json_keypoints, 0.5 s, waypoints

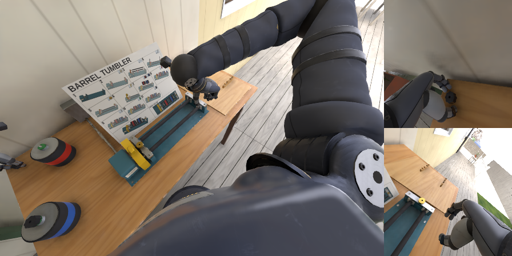R 427 -225 1016, 0 0 -100, 38 -92 0, 42, tips 15 18 124, 23 75 125, 6 75 125, -10 40 66, -22 39 60. L 573 592 855, 0 0 -100, -39 -92 0, 42, tips 15 -18 124, 24 -75 125, 6 -75 125, -10 -40 66, -22 -39 59. Base. Camera 112 -29 1404, 47 -22 -85, -43 -90 0
{"right": {"points": [427.3, -225.5, 1135.9, 414.9, -196.7, 1016.0, 438.6, -254.0, 1015.9], "thumb": [14.9, 18.4, 124.3], "index": [23.3, 75.2, 125.0], "middle": [6.2, 75.4, 125.3], "ring": [-9.8, 40.1, 65.7], "little": [-21.5, 38.6, 59.6]}, "left": {"points": [573.4, 591.7, 974.8, 561.4, 563.3, 854.8, 585.5, 620.1, 854.8], "thumb": [15.1, -18.3, 124.1], "index": [23.5, -75.1, 125.3], "middle": [6.5, -74.9, 125.0], "ring": [-10.0, -40.1, 66.3], "little": [-21.5, -38.7, 59.1]}, "base": [0.0, 0.0, 0.000]}

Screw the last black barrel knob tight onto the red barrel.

{"right": {"points": [427.2, -225.8, 1135.9, 414.8, -197.1, 1016.0, 438.4, -254.2, 1015.8], "thumb": [14.9, 18.6, 124.3], "index": [23.4, 76.0, 125.6], "middle": [6.2, 75.0, 125.2], "ring": [-9.8, 40.1, 65.1], "little": [-21.1, 38.7, 59.0]}, "left": {"points": [573.4, 591.3, 974.1, 563.4, 567.6, 854.1, 583.5, 615.1, 854.1], "thumb": [15.1, -23.3, 124.1], "index": [23.5, -70.1, 125.2], "middle": [6.5, -69.9, 125.0], "ring": [-9.8, -40.2, 65.8], "little": [-21.3, -38.8, 59.1]}}
